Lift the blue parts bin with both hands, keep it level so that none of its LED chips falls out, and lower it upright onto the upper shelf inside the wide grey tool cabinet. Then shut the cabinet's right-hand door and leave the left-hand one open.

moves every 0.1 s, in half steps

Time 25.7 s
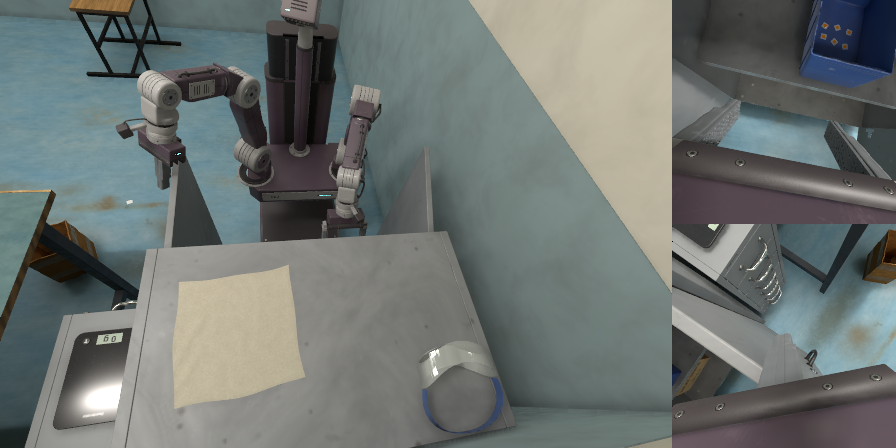C559 R410680372480593470416500555000e456643441 L543725355507591459401500485110e548645443

R596500492502470500500
R591500487502468498500
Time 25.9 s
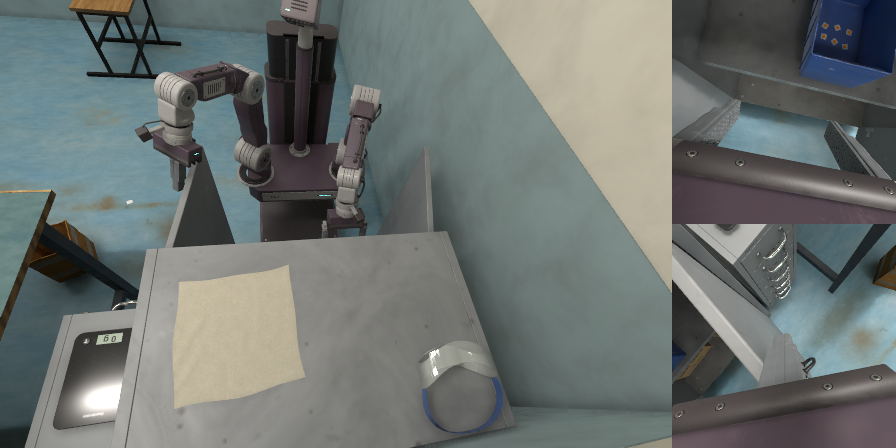C559 R423680371483593468410499544000e458643445 L544725355507591459401500485110e548645443

R583498484500470498500
R570498484500474498500
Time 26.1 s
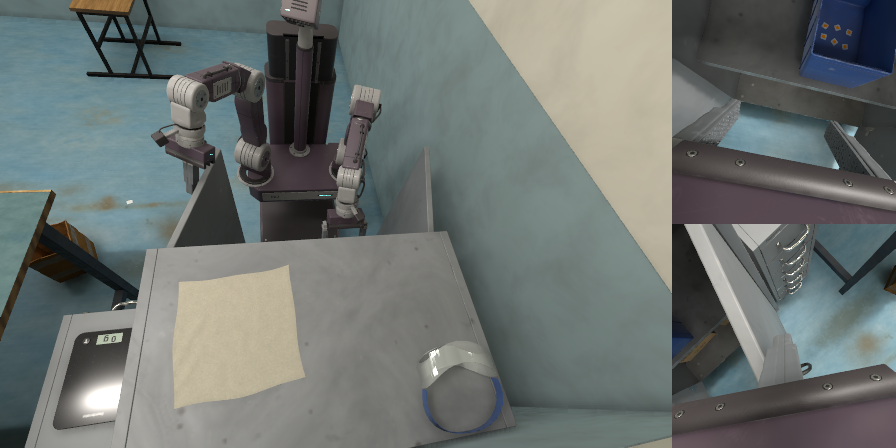C559 R430680370487594467407499536000e459643446 L544725355507591459401500485110e548645443

R560500484500478498500
R554500481500480498500
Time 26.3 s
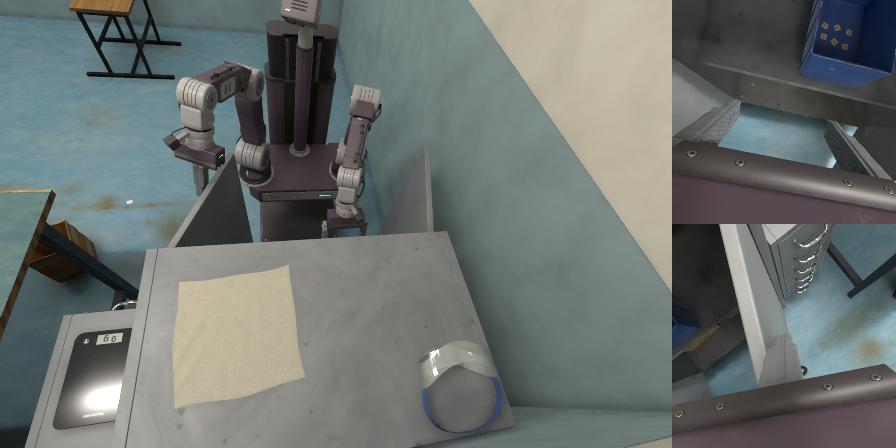C559 R438680368490594466403499526000e458643447 L544725355507591458401500485110e548645443

R553500479500480498500
R562498473500476498500
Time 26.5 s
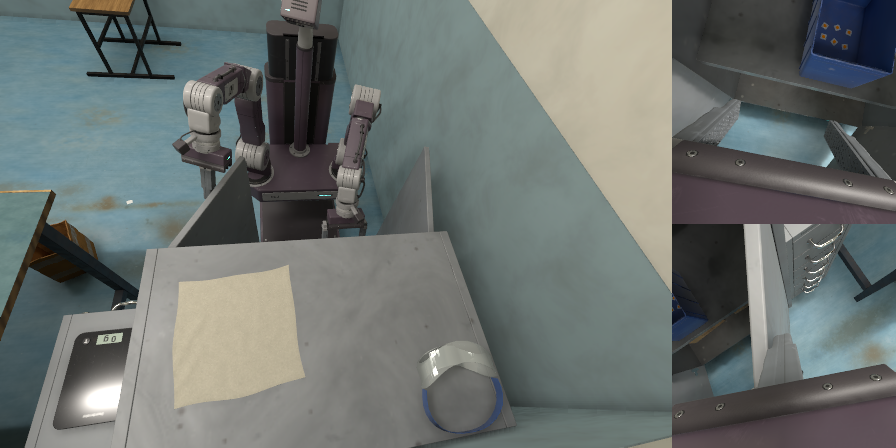C559 R444680366493594465402499519000e458643446 L543725355507591458401500485110e548645443

R574498467500472498500
R581498462498472498500
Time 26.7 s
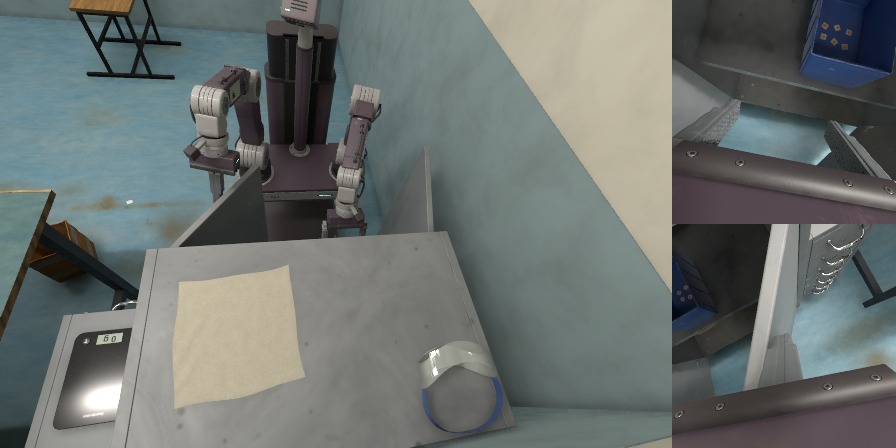C559 R451680362497594465400500509000e457643443 L543725355507591458401500485110e548645443

R580500460496472499500
R576500459494474499500
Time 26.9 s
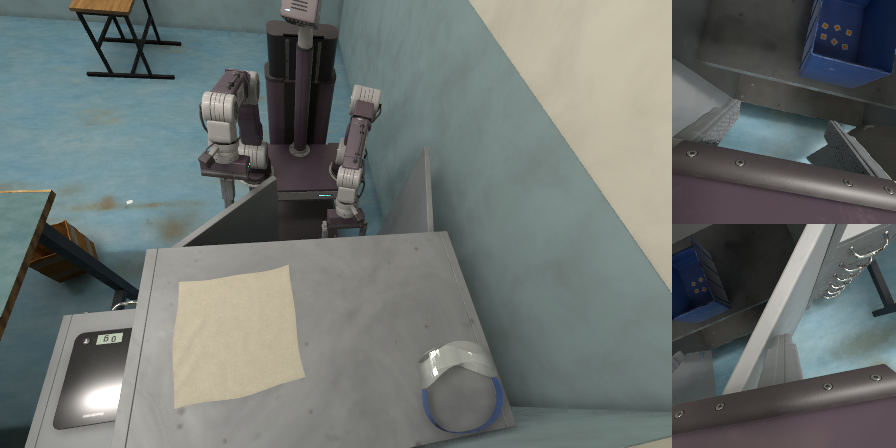C559 R459680358500593464400500499000e457643440 L544725355507591458401500485110e548645443

R572498457492476499500
R565498455493480497500
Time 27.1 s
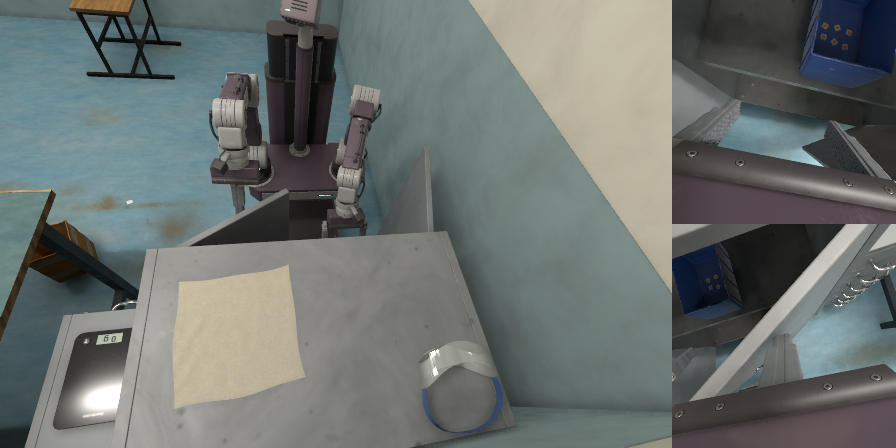C559 R467680354503592462400499490000e458643437 L544725355507591458401500485110e548645443

R559498452493484497500
R553500451494486499500
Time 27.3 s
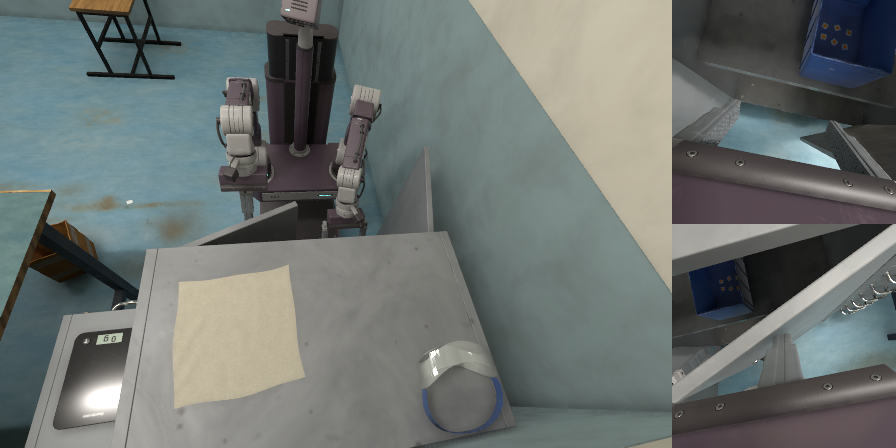C559 R473680349506592461401500484000e459644432 L544725355507591458401500485110e548645443

R549498451494488499500
R543498454493490497500
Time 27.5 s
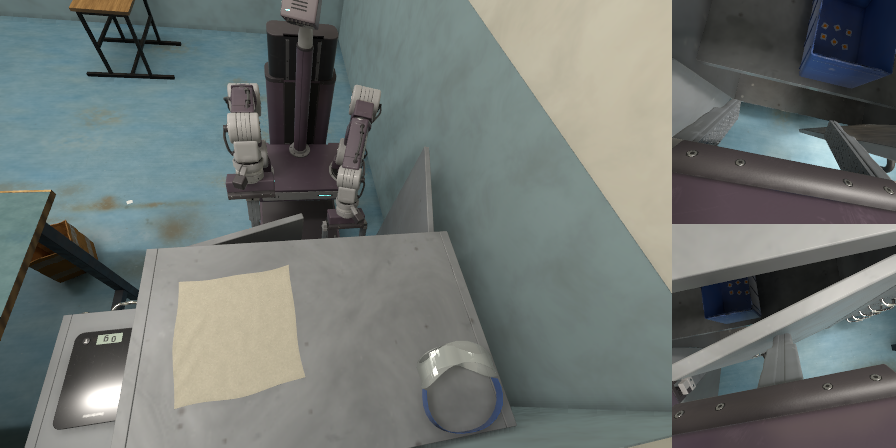C559 R479680344508591459402499480000e461645427 L544725355507591458401500485110e548645443

R537498457493492497500
R530498462496494499500
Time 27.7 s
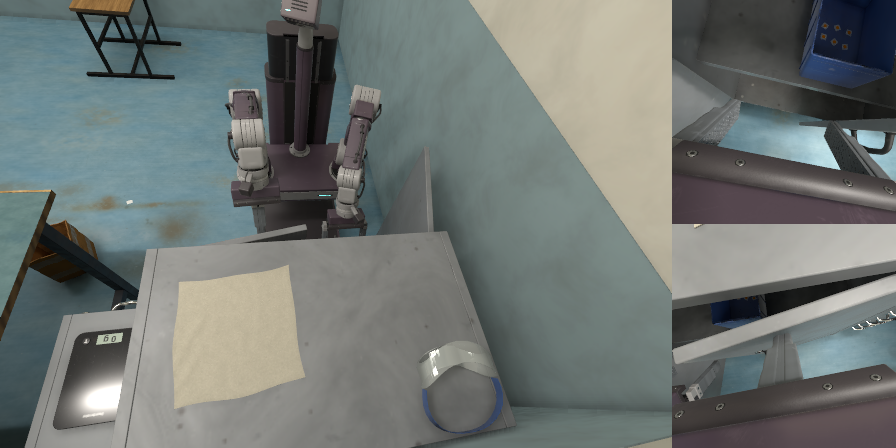C559 R483680339510590458403500477000e462646423 L544725355506591458401500485110e548645443

R527498467496496499500
R521498470496496499500
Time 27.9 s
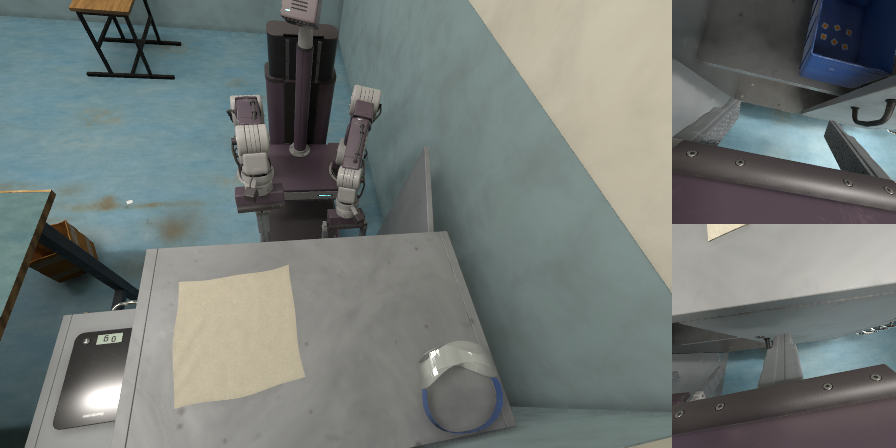C559 R485680336510590458403500476000e464647419 L544725355506591458401500485110e548645443

R516498475498496498500
R515498481
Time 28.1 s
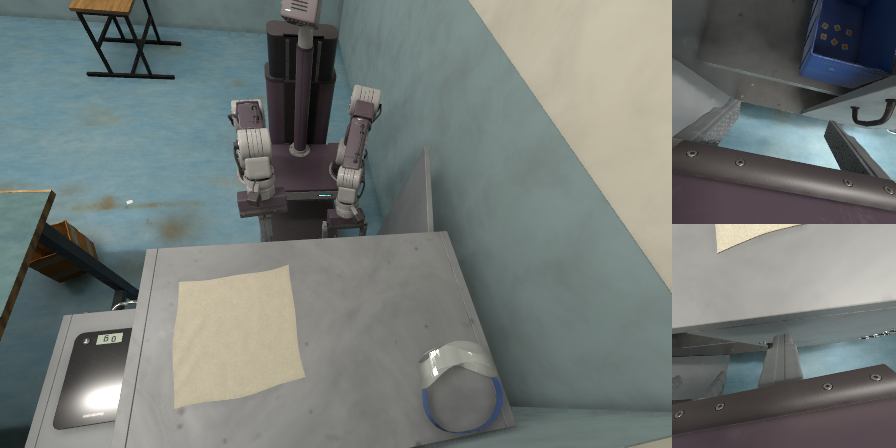C559 R487680333511589457403500474000e465649416 L544725355506591458401500485110e548645443

R513498484498498500500
R507498491498498500500
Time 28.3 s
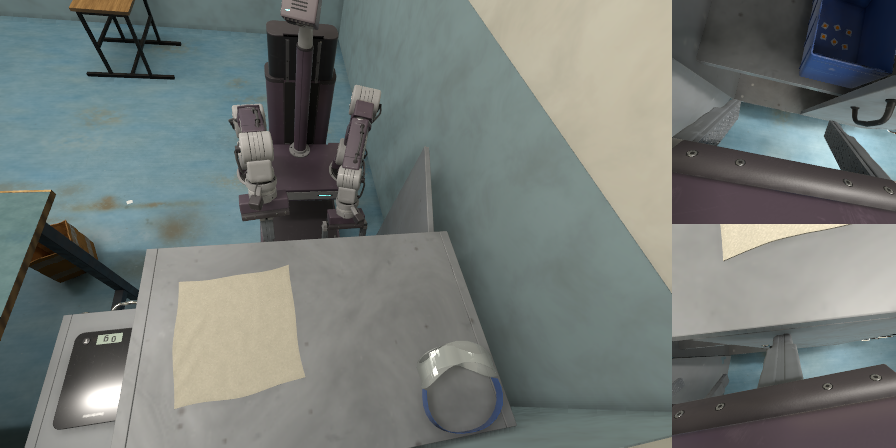C559 R489680331511590457404500473000e466650414 L544725355506591458401500485110e548645443

hold
hold
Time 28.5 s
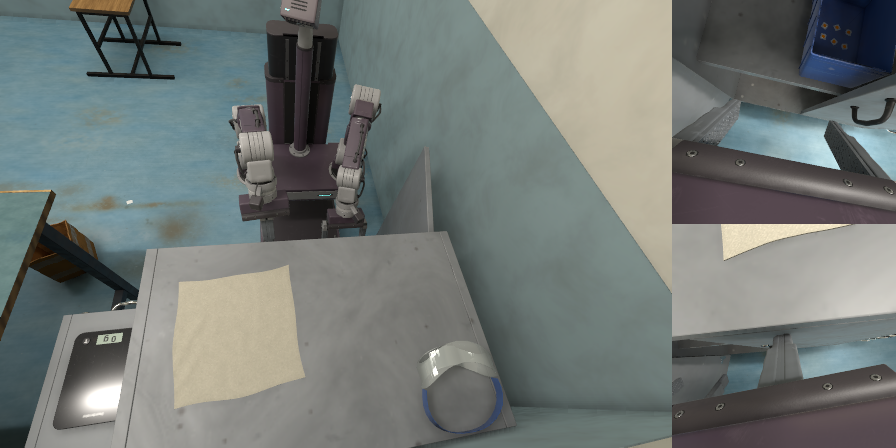C559 R489680331512590457404500473000e466650413 L543725355506591458401500485110e548645443

R501498516500498500500
R498498539502498500540
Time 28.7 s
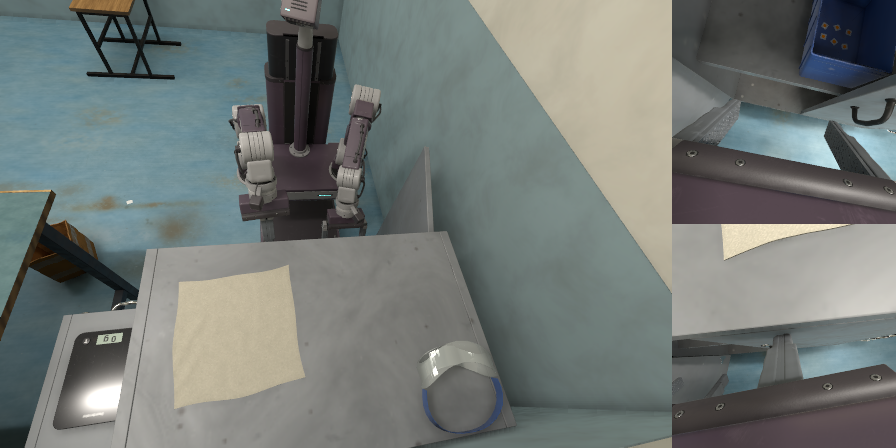C559 R489680332512590457404500473000e465649414 L544725355506591459401500485110e548645443

R493498564504498501540
R488498575506498501540
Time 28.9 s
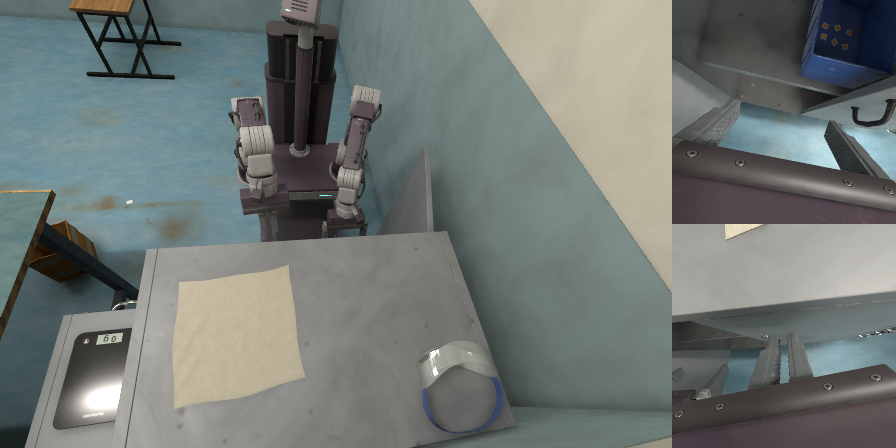C559 R489680336512590458404500472012e464647421 L544725354506591459401500485110e548645443

R489498567504498501540 L500498502
R492498550504498501540
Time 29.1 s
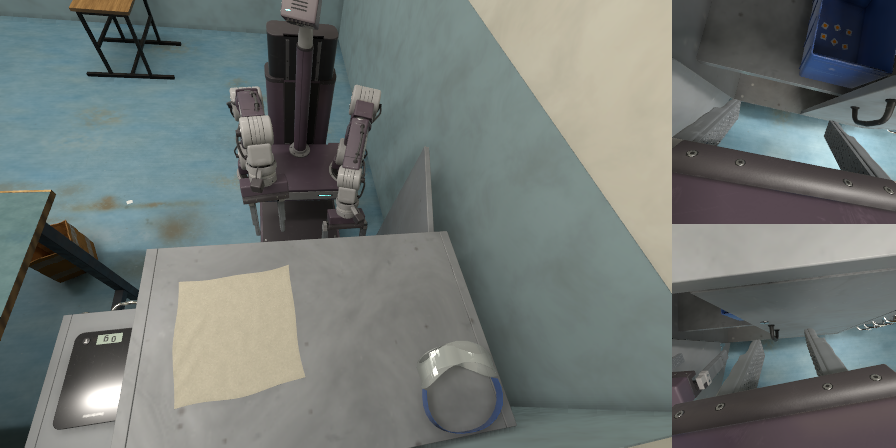C559 R487680344512591460404500471054e462645427 L544725355506591459401500485110e548645443

R495498529502498502540
R498500511502500500530
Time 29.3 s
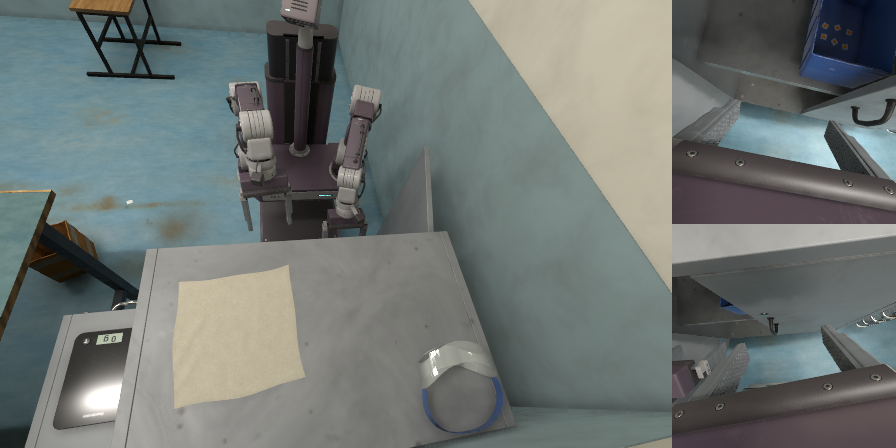C559 R486680348512591461404500471107e461644430 L544725355506591459401500485110e548645443

R500500502
hold
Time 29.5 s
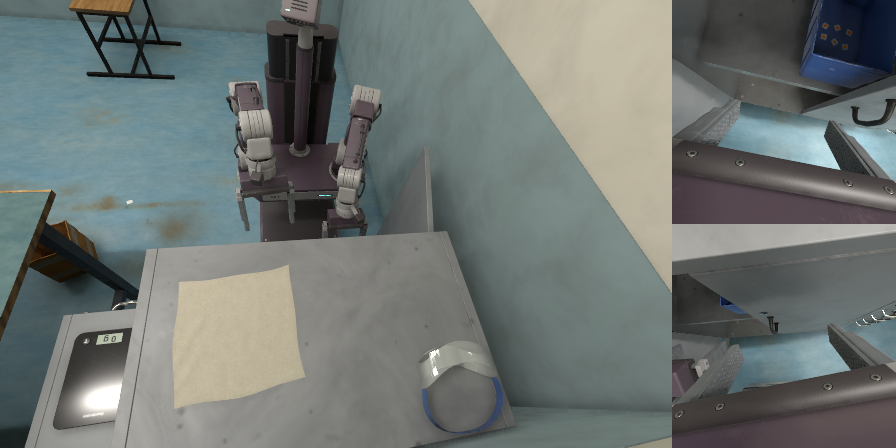C559 R486680349512591461404500471110e461644430 L544725355506591459401500485110e548645443

hold
hold
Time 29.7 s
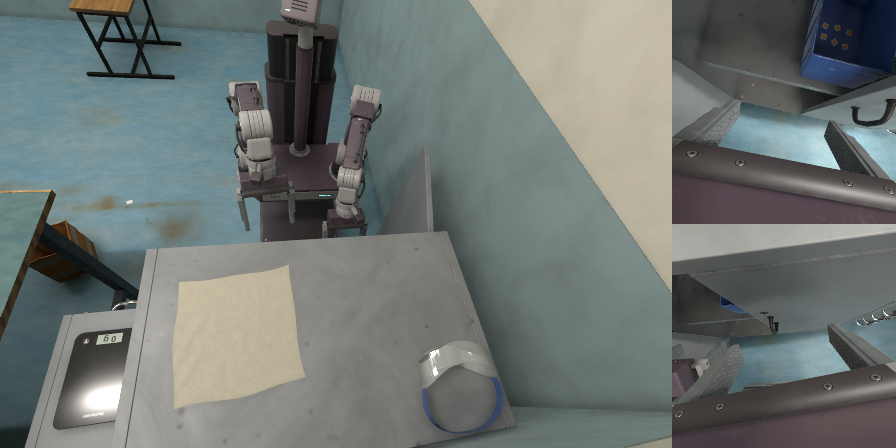C559 R486680349512591461404500471110e461644430 L544725355506591459401500485110e548645443

hold
hold
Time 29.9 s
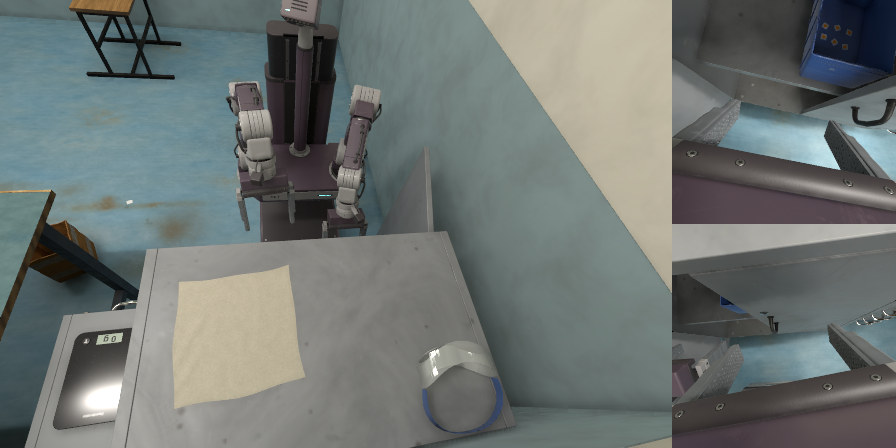C559 R486680349512591461404500471110e461644430 L544725355506591459401500485110e548645443

hold
hold
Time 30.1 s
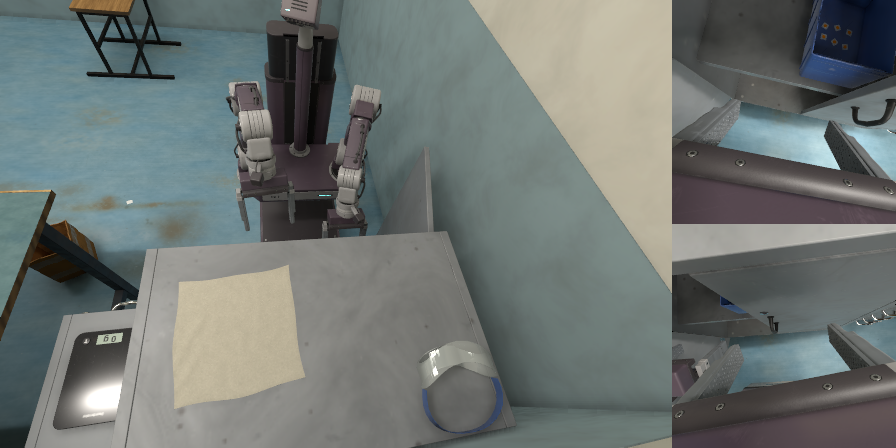C559 R486680349512591461404500471110e461644430 L544725355506591459401500485110e548645443

hold
hold
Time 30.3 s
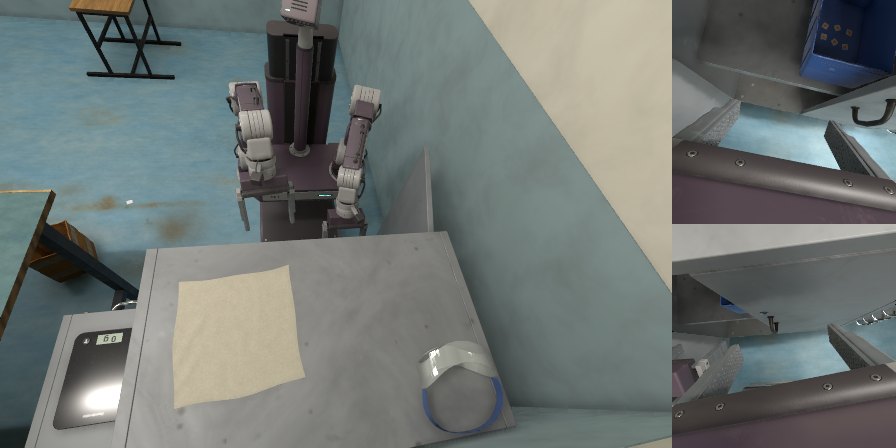C559 R486680349512591461404500471110e461644430 L544725355506591459401500485110e548645443

done
